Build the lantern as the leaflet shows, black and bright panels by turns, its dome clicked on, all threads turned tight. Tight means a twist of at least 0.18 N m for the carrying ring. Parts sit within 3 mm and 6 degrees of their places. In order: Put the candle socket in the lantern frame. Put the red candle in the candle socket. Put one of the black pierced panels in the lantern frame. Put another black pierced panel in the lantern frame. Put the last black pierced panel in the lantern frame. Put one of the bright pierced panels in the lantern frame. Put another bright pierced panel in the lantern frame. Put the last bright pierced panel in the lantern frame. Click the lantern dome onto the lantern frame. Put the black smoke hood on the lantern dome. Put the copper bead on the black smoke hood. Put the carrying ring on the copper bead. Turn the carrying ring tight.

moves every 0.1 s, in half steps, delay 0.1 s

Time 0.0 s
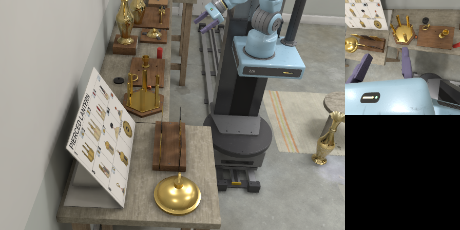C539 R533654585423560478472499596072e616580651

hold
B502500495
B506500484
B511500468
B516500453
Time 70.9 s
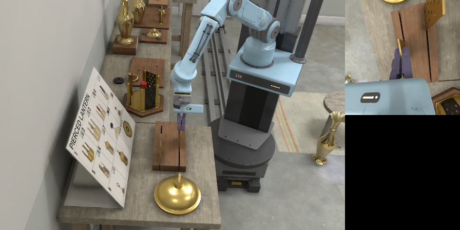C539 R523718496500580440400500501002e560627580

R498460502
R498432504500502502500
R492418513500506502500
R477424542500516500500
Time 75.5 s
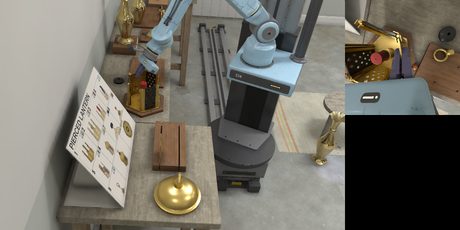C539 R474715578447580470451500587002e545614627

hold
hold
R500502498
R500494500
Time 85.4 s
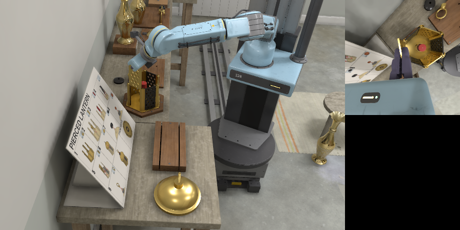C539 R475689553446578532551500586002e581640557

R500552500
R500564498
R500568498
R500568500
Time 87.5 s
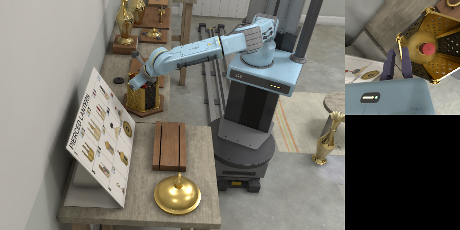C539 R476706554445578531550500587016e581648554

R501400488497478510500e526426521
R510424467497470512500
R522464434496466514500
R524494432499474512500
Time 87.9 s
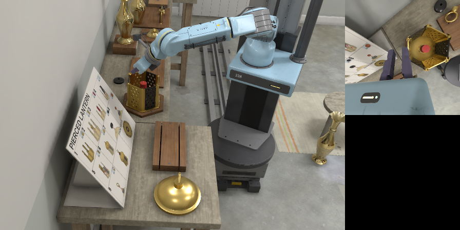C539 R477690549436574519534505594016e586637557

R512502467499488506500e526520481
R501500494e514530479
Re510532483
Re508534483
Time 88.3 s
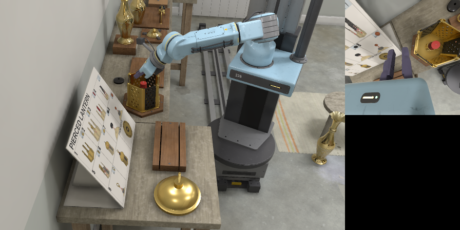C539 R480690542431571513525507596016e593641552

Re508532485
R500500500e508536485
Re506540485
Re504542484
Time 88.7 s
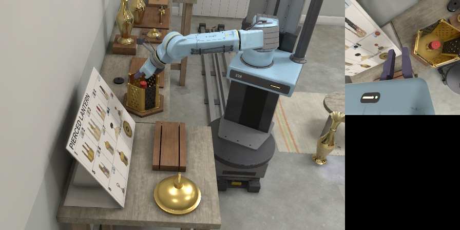C539 R480690542431571513525507596016e594646550

Re504542486
R506502487500496502523e510536487
R520506446497482508500e532518487
R534510411496470514500e548508487
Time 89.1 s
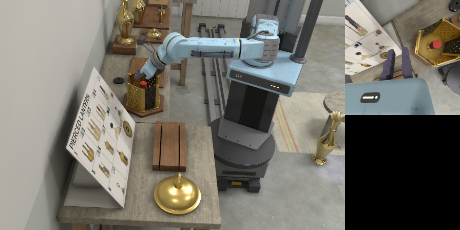C539 R481690537429570508519509598025e598656546

R540512398496466516500
R540512398496466516500
R540512398496466516500
R540514396496466516500
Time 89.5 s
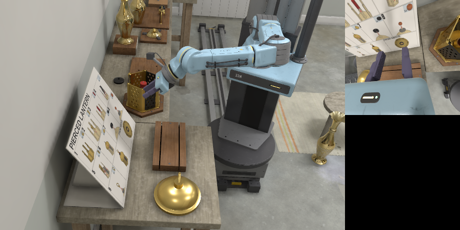C539 R489693517422562489496512599039e606657544

R540514394496464516500
R542512396496464514500
R542510398496466514500e517516496
R544510394496464516500
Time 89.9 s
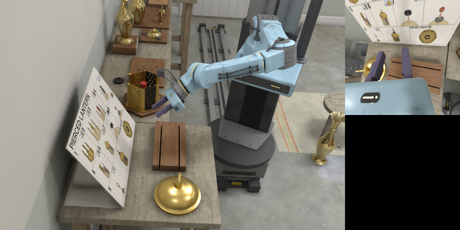C539 R499695494422552467468512594039e612659543

R544512396496464516500
R544510394494464515500
R542512396494466515500
R542512396496464516500
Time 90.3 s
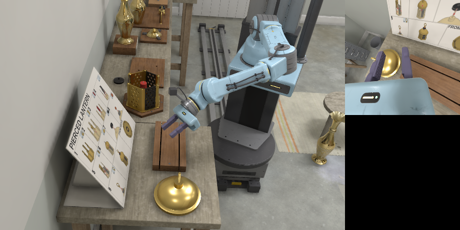C539 R509698471428542445444510582039e614664542

R544516398496464516500e482566496
R538526412496466516500e476572497
R527544443497470512500
R514556465497474510500
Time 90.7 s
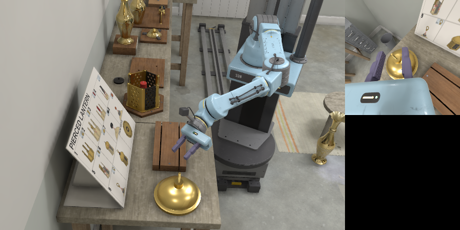C539 R518705450441532426423504563039e609681541

R508564479497476510500
R503564490497480510500
R502554496497486506500
R502534498
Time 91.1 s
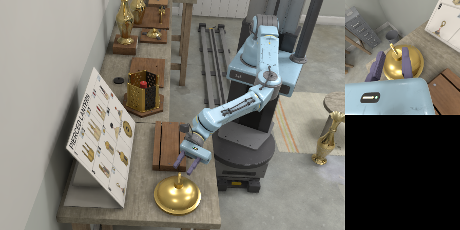C539 R519717447450528418415500552039e606694542

R500518500
hold
R498504500
hold
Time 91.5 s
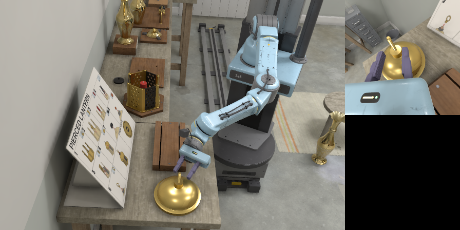C539 R519720447451528417414500551039e605698543

hold
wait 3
R500500502e500478496
Re499462494
Re498462496
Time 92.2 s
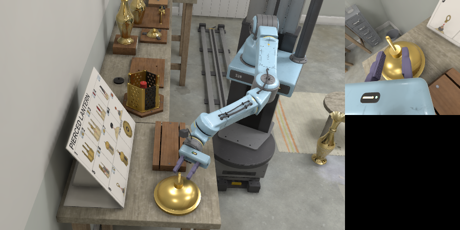C539 R519721447451528417414500551039e605696543

R500502500e494462497
Re490464497
Re492468499
Re492466501
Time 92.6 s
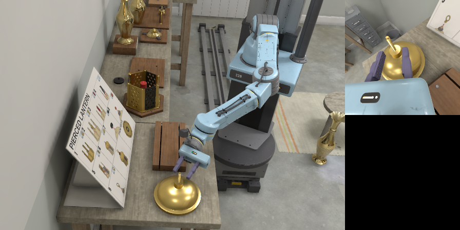C539 R519721447451527417414500551039e603688542

Re486464500
R500500500e486466502
hold
hold
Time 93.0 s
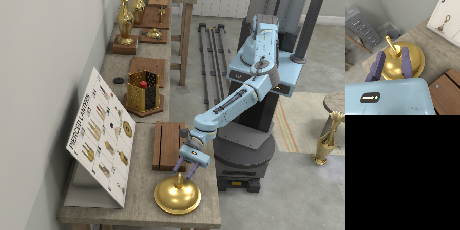C539 R519721447451527417414500551039e601681542

hold
hold
hold
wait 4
R501508494500498502500
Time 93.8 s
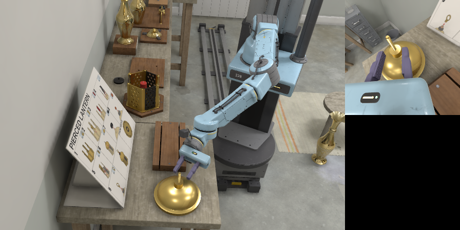C539 R519721447451528417414500551039e601681542

R499518488
R496522483
R494520483
R496516483
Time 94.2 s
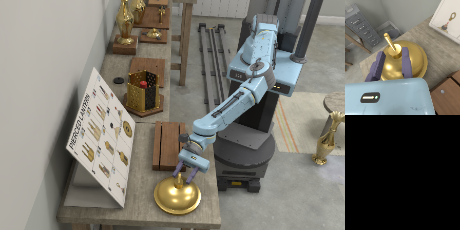C539 R519724444452527417414500550039e598685543

R496510485
R499504492
hold
hold
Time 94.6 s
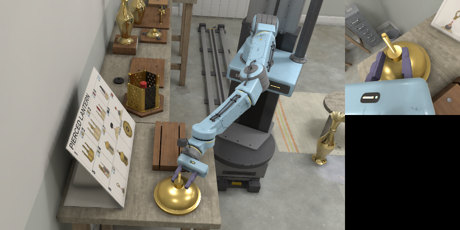C539 R518726442452527417414500550039e593689544

R500500500502500500482
hold
R500500500500500500500
hold
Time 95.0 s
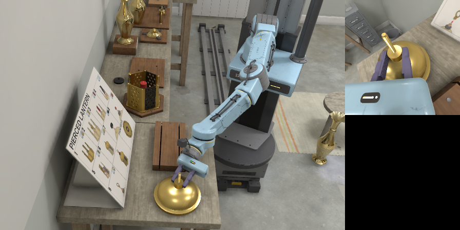C539 R518726442452528417414499550030e593688544

hold
hold
hold
hold
R500482500
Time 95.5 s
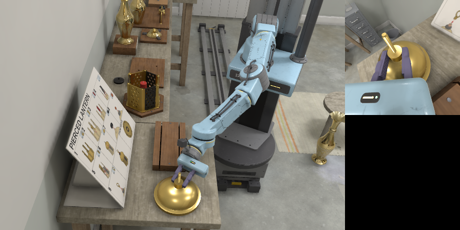C539 R518726442452528417414499550029e593689544

R500460502
R499430512
R495420530
R490440555
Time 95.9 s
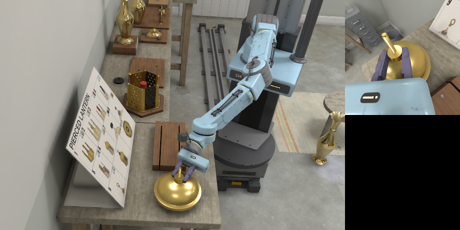C539 R518716444452528417413499550029e597676543

R487464577
R484476593
R481474598
R478474606
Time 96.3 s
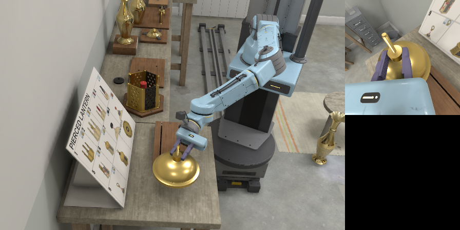C539 R515708461452528417413499550029e605663543

R480474606
R480474604
R478474604
R476474604
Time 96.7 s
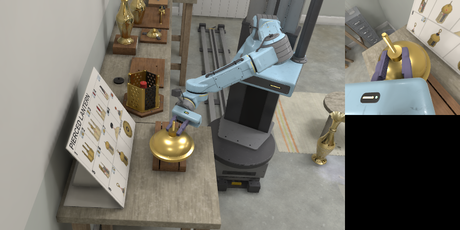C539 R511703482452528417413499550029e606654545

R476474606
R478472606
R478474606
R478474606
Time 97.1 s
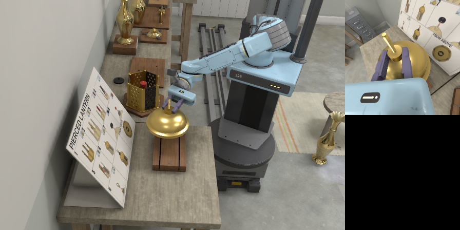C539 R507698505452528417413499550029e602642550

R478474608
R478472606500500502500
R478472604
R476472606
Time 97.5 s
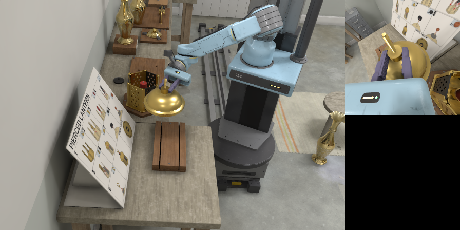C539 R503692528452528417413499550029e593632557

R476474606
R478474608
R478474604
R478472606
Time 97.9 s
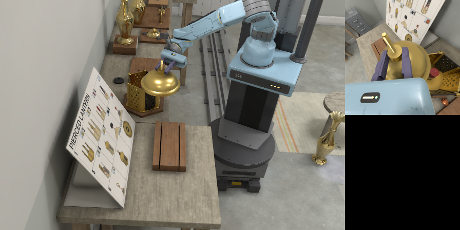C539 R498687551452528417413499550029e582623567

R478472608
R478482604e446484552
R478496602
R484520575
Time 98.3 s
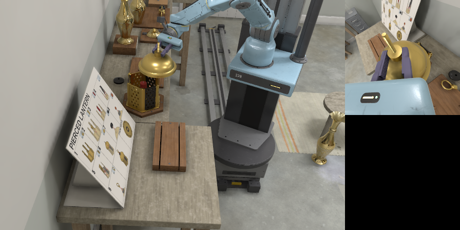C539 R494681574452527417413499550029e571618579

R491540541500500502500
R496544514
R498530504
R500514502
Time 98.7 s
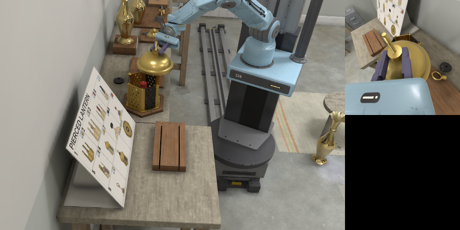C539 R491689585451527417413498550029e560622585

R500506500
hold
hold
R493500487
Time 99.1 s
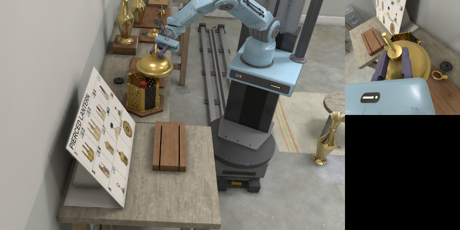C539 R491691585451527417413498550029e559622585

R483500470
R472502449
R463504437500500498500
R463504435
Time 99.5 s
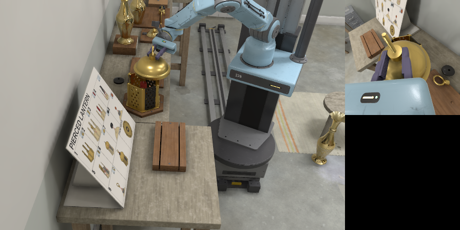C539 R487691577452527417413498550029e561626580

R468504444e510530467
R480510464e503528476
R490520483e495520489
R496520498
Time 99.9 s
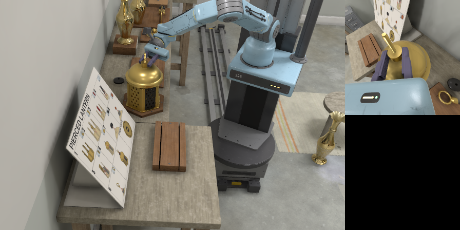C539 R481694566452528417413498550029e561632575

R500522502
R500520502
R500530500
R500538500
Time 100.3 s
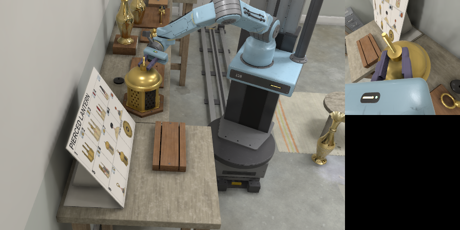C539 R480696566452526417413499550029e560633575

R500546500
hold
R500540500
hold
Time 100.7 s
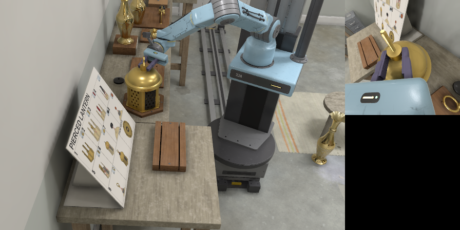C539 R481697567451523416414500550029e558633576

R500540500512500497500
hold
R500538500
R500528500
R500516500
R500506500
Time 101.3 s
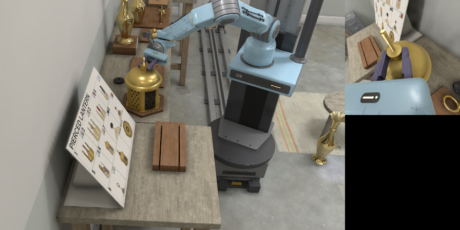C539 R481697567451524416414500550029e559633576

R500496500
R500494500
hold
hold
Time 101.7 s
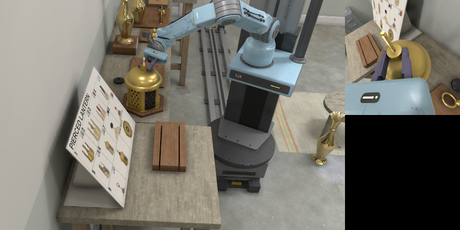C539 R481697566451528417414500551029e561633575

R500496500502498502510
R500496500502498502509
hold
hold
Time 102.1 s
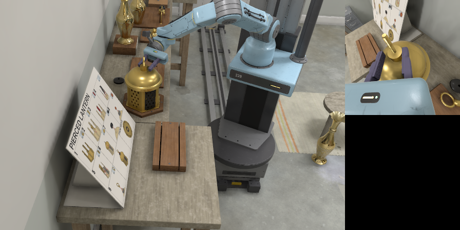C539 R480696566451528417414499550038e561632575

R500494500
R498476502
R498448504
R498420502
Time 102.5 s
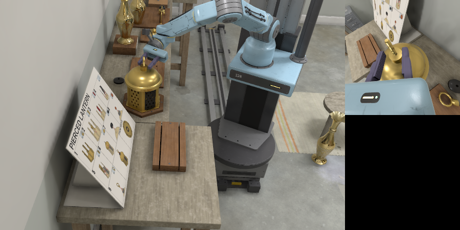C539 R480692567452528417413498550038e561631575

R490416517502506496500
R475436543507514491500
R460474568510522487500e495496509
R452514583512526483500e473520505
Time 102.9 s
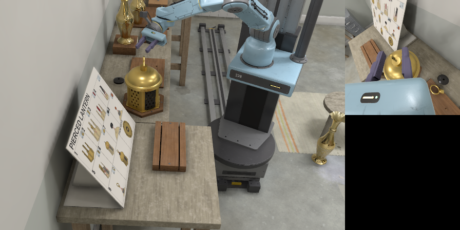C539 R476676573447533422417500556038e567622578

R450540589514528481520e459532505
R447546595514530479500e455538509
R449548593514530479500
R450550591514530479500
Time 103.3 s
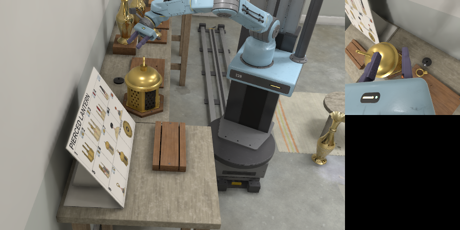C539 R465684593438549438431505573056e559628580

R454556583514530481500
R464566570514528481500
R472584555514528481500
R480598538514528481500e476580479
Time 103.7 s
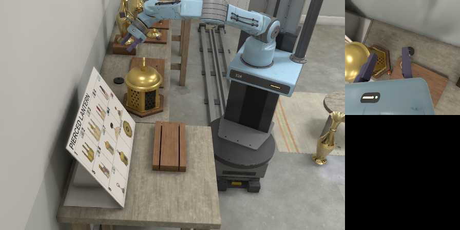C539 R456698610435564459450505586058e549638582

R492606521514526481500e485586472
R499612510514526483500e493584469
R502598504510522487500e497572475
R502576500507516491500
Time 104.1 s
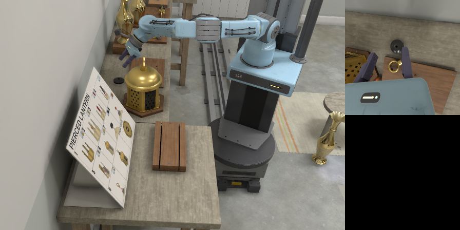C539 R454722615438576478469501595058e545656577

R502556502505510492500
R500534500
R500516500
R500506498
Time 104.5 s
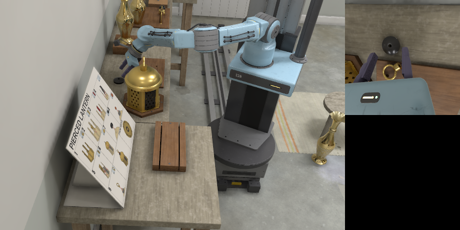C539 R454732615441579484475500597058e545665575

R500504500
hold
hold
hold
R495510493
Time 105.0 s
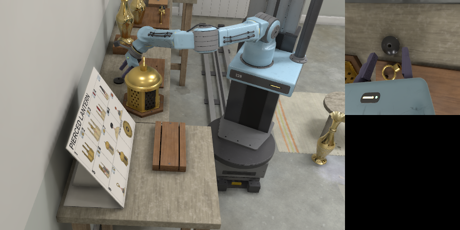C539 R454733615441579484474500597058e544666575

R489520489
R485528488
R483528488
R487526490
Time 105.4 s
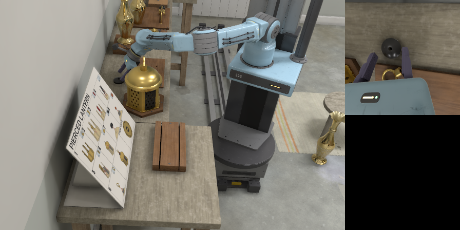C539 R451737613441579484474500597058e543670576

R491520493
R494510497
hold
hold
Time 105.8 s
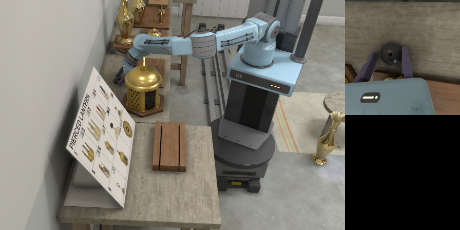C539 R450741612441579484474500597058e543672576

R502500500500500500483
hold
hold
hold
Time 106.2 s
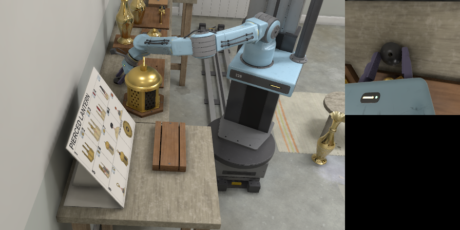C539 R450741612441579484474500597050e543672576

hold
hold
R500500500500500500490
hold
